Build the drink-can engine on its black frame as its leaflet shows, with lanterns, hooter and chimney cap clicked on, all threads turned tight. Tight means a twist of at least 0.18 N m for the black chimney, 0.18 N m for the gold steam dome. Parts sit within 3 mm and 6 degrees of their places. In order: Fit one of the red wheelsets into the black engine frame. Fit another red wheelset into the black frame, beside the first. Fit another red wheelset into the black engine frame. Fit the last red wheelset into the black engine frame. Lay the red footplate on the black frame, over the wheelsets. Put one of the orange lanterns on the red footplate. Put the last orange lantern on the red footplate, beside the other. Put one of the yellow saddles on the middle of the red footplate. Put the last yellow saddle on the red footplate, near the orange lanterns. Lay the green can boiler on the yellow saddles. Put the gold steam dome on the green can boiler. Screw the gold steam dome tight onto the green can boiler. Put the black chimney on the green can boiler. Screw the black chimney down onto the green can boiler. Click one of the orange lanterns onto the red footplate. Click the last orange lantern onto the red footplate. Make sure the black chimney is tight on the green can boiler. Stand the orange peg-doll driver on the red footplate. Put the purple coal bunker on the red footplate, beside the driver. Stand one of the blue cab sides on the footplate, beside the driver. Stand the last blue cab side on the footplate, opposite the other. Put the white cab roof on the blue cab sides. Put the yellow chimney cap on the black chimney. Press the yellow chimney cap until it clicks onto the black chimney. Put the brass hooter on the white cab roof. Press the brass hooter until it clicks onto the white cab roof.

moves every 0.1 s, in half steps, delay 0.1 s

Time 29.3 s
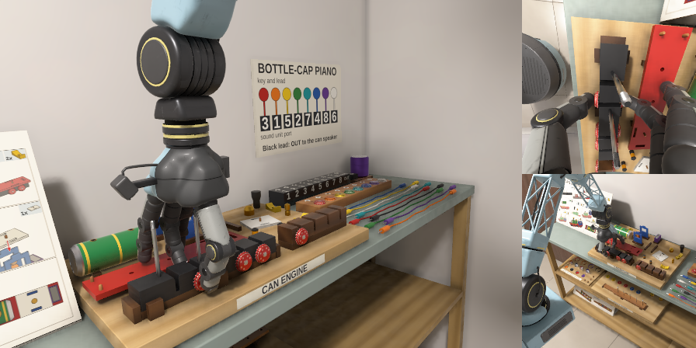C511 R473554368495600506431492572050t500463676i530595677m500536678r470594676e525387327

Rt500494500i500512493m500505500r500512494
Rt500493500i500517490r500516491
Rt500496500i500519488m500502500r500520488
R500494500i500515489
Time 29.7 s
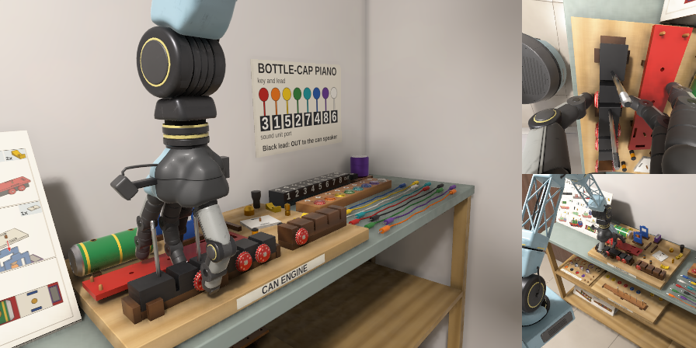C511 R473554368495600506431492572058t500459676i530605671m500540678r470604671e525387327

R500470500i500512491r500510493
R500448500i500508494r500508494
R500458500
Ri500501499r500504497
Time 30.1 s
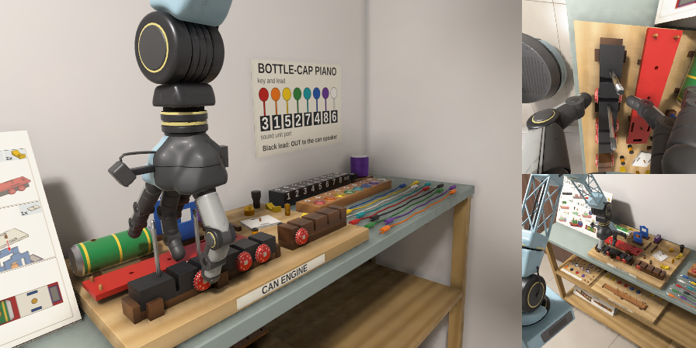C511 R473548368495600506431492572060t500457676i530623658m500540678r470620660e527383325

hold
Ri500502498
R504498502m500501500
R517494515
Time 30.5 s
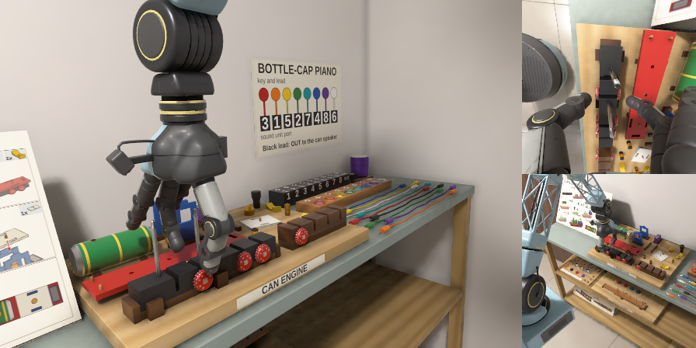C511 R473546368495600506431492572060t500457676i530623659m500540678r470625657e528382325

R535488531
R552486550
R565490561500500502500
R570496567
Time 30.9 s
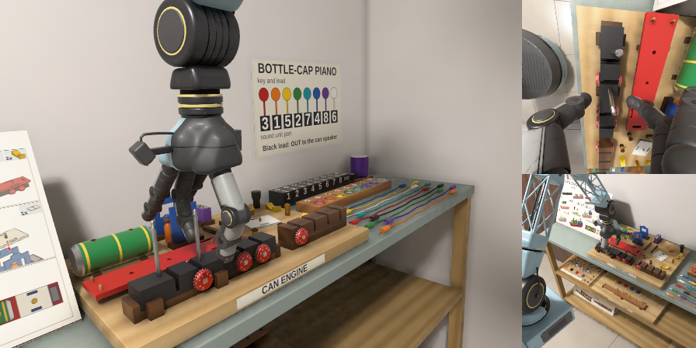C511 R480544374495600506431492572060t500457676i530623659m500541678r470625657e533380328

R572496566
R572496566
R570498567
R570502567
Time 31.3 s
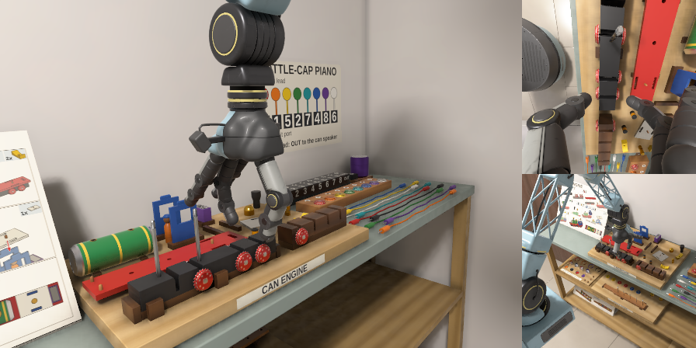C511 R495544388494600506431491572061t500457676i530623659m500541678r470625657e543379338

R568504565502498500500
R559508555
R545510540
R524508522
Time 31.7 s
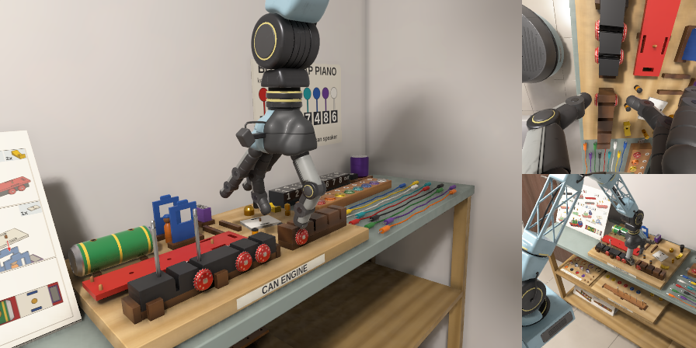C511 R509545402494600507431491572061t500457676i530623659m500541678r470624657e552380347

hold
hold
hold
R502518500500502500500
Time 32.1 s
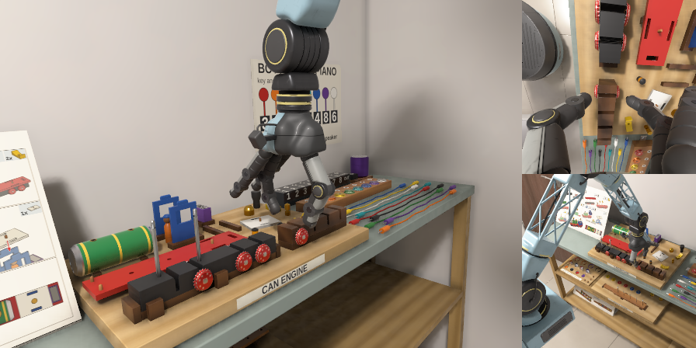C511 R512546405494600507431491572061t500457676i530623659m500541678r470624657e554380349

R504536498
R502538498
R500526500
R500512500
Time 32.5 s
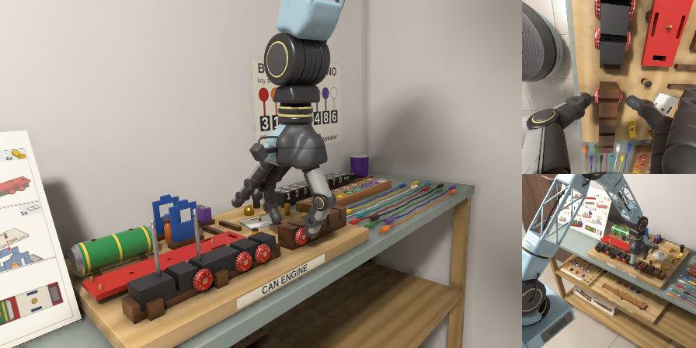C511 R512551404494600507431491572061t500457676i530623659m500541678r470624657e552384352

hold
hold
hold
Rt500503500i500502498m500497500
Rt500505500m500494500
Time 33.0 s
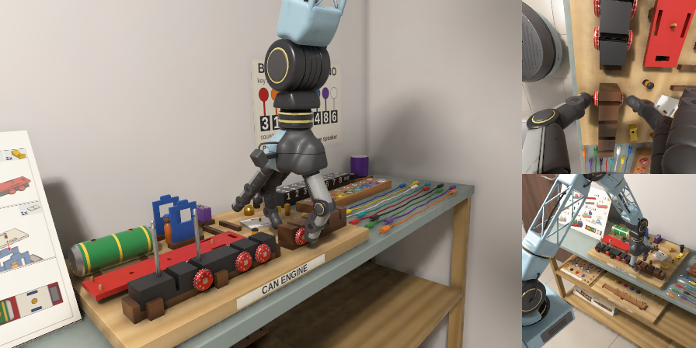C511 R512553404494600507431491572060t500457676i530623659m500541678r470624657e551385353

Rm500490500
Rt500505500m500496500
Rt500505500m500496500
Rt500505499i500502498m500493498
Rt500515496i500499501m500475492r500497503
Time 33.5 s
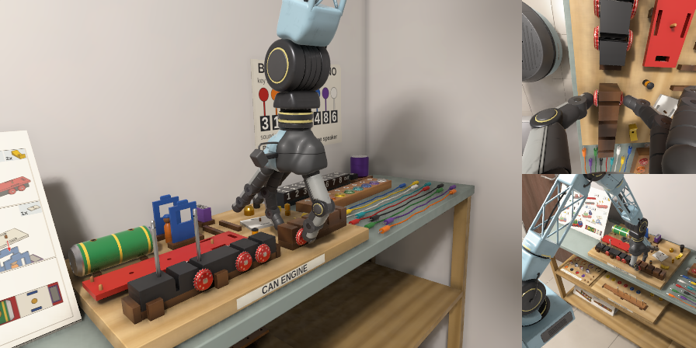C511 R512553404494600507431491572049t500462676i530622659m500535678r470624657e551385353

Rt500525492i500496504m500461485r500493506
R500490500t500528491i500493506m500458483r500491508
R500472500t500529491i500491506m500458483r500492506
R500460498t500528491i500492506m500459484r500491506
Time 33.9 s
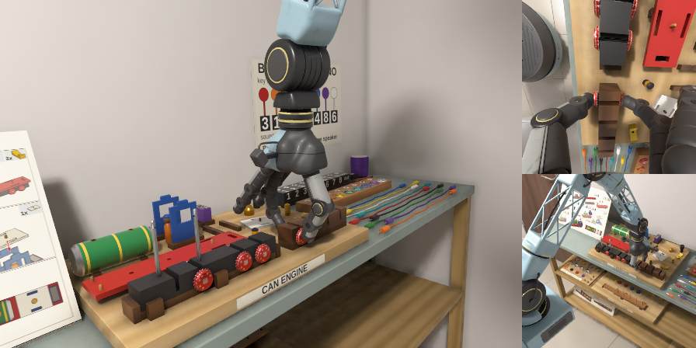C511 R512552404494600507431491572045t500463675i530617663m500532677r470619662e551384352

R498462494i500492505m500460484r500494504
R487466487t500527492i500492505m500461485
R474468476t500526492m500462485r500502499
R461462463t500525492i500494503m500463486
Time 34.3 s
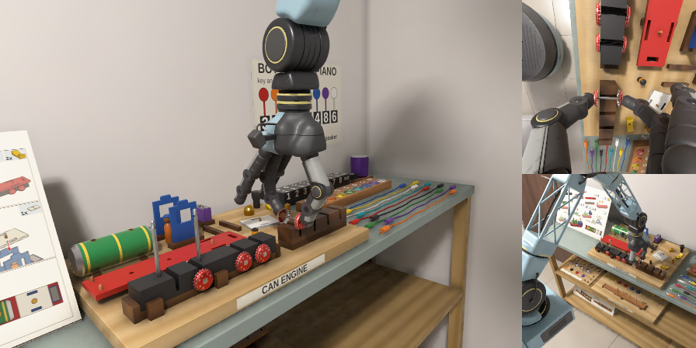C511 R511544403494600507431491572045t500464675i530607670m500532677r470605672e553379348

R450454450i500495503m500464486
R439450443i500495503
R435452437
R430454435
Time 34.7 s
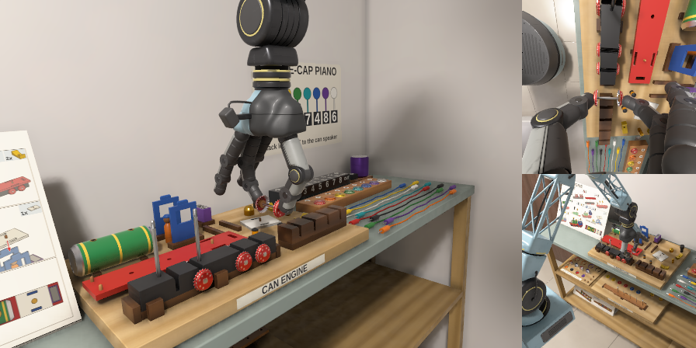C511 R501535393494600507431491572045t500464675i530601674m500532677r470607671e550373337

R430458433
R428466434
R426476432498500498500
R426492432
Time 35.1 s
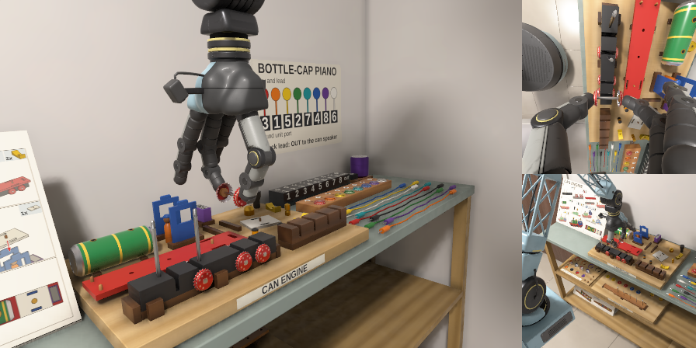C511 R486526379494600507432491572045t500464675i530599675m500532677r470607671e545369325

R428514434
R437540443
R452564456
R472570472
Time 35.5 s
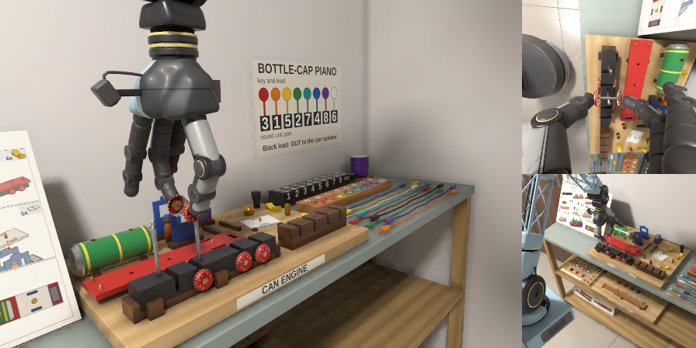C511 R471529365495600507432492572045t500464675i530599675m500532677r470608671e536372318

R489562487
R498542496
R500520498
hold
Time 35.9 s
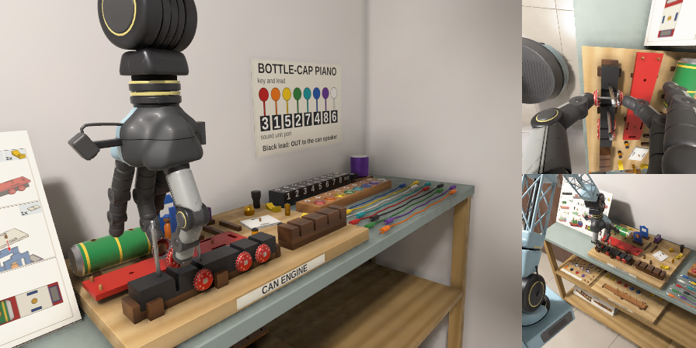C511 R467542361495600506431492572045t500464675i530599675m500532677r470608671e527380319

hold
hold
R498506504500502500500
R495510506
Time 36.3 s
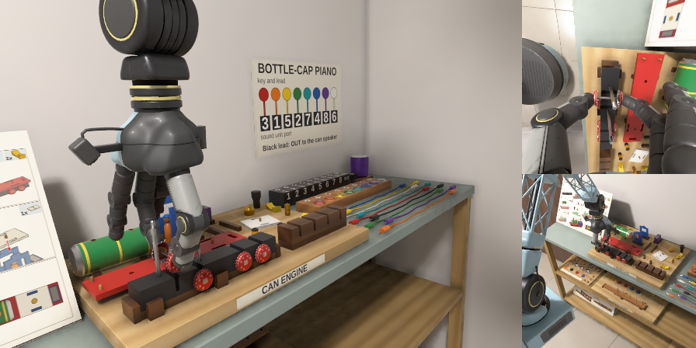C511 R467542361495600506431492572045t500464675i530599675m500532677r470608671e527380319

R496508504500502500500
R498502502
hold
hold
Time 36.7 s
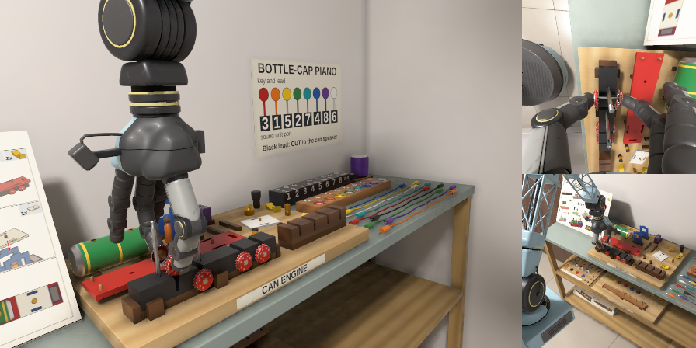C511 R466544362495600506433492573045t500464675i530599675m500532677r470608671e526381320

R500502500
R500506500
R500510500
R500514500
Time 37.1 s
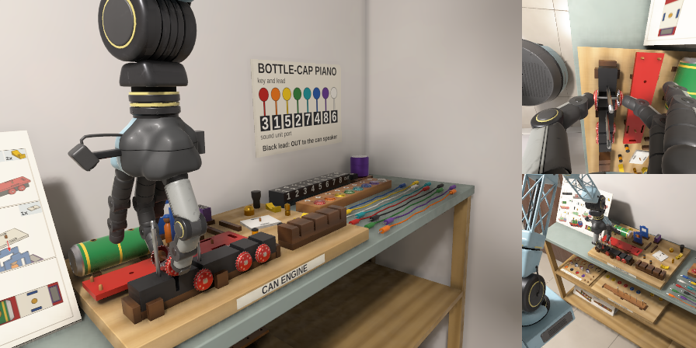C511 R466544362495600507432492573045t500464675i530599675m500532677r470608671e526382320

R500516500
R500520500
R502522500
R502524500
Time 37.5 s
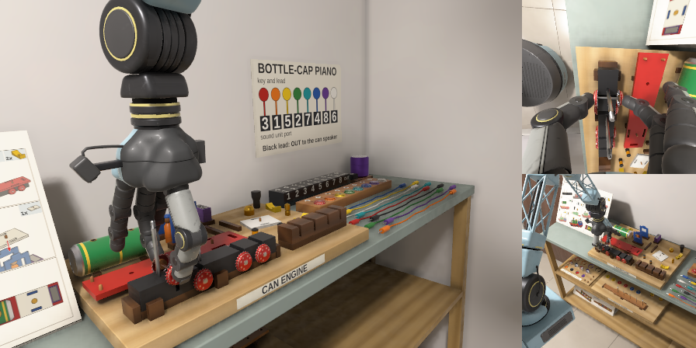C511 R466548362495600507432492573045t500464675i530599675m500532677r470608671e524384321

R502522500
R500520500
R500512500
hold
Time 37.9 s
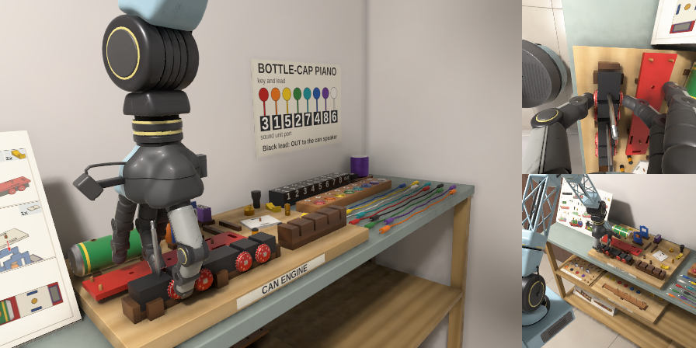C511 R466552362495600506432492573045t500464675i530599675m500532677r470608671e522387323

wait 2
Rt500512497m500481495
Rt500499500m500499500
Rm500501500
hold
Rt500499500
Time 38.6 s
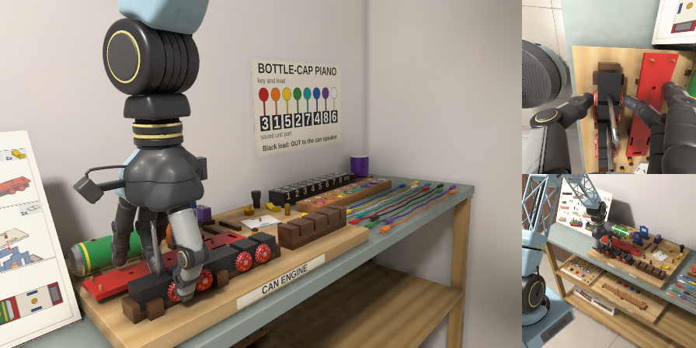C511 R466553362495600507432492573049t500462675i530599675m500535678r470608671e522387323

Rm500500499
Rt500495500i500502499m500504500r500501499
Rt500494500i500513492m500506500r500508494
Rt500495500i500515491m500505501r500511492
Rt500499500i500515490r500511492
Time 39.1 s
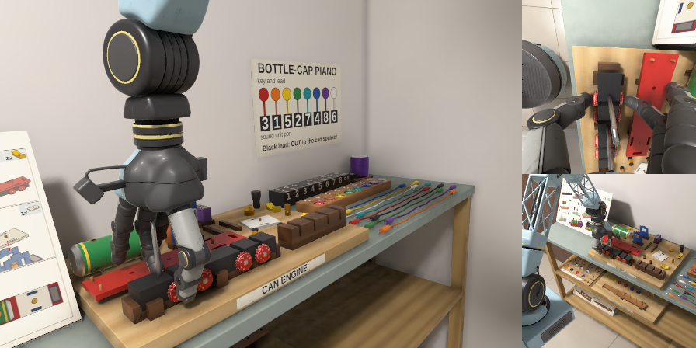C511 R466553362495600507432492573058t500457675i530606671m500539677r470609670e522387323

R500484500i500512491r500506495
R500458500i500508493r500509492
R502450500i500508493r500507494
R500472500r500507494
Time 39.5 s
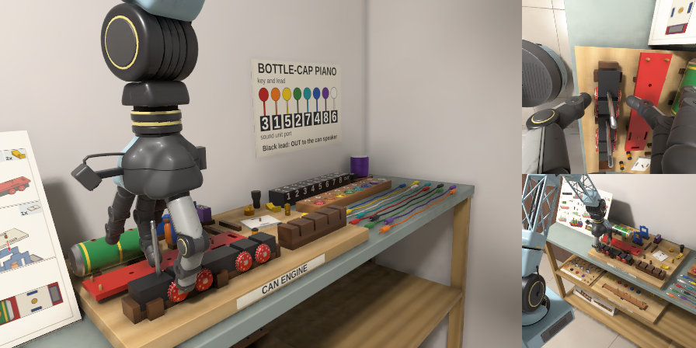C511 R466548362495600507433491573060t500457675i530620661m500541678r470620661e523385322

hold
hold
R500498500
hold
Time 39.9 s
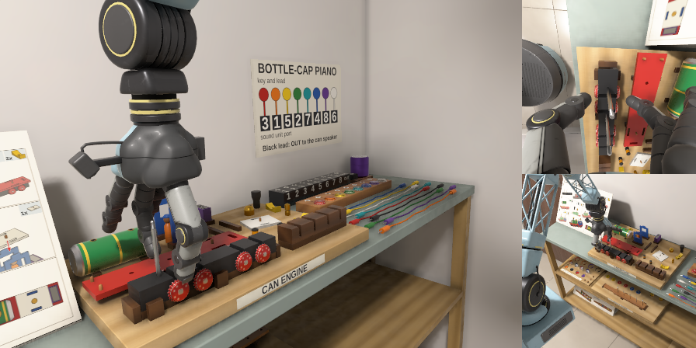C511 R466546362495600507432492573060t500457675i530624657m500541678r470624657e525383321

hold
Rt500493503i500496504m500507502r500496504
Rt500477505i500485511m500521504r500485511
Rt500461503i500476517m500539502r500474518
Rt500459498i500476515m500539498r500472516
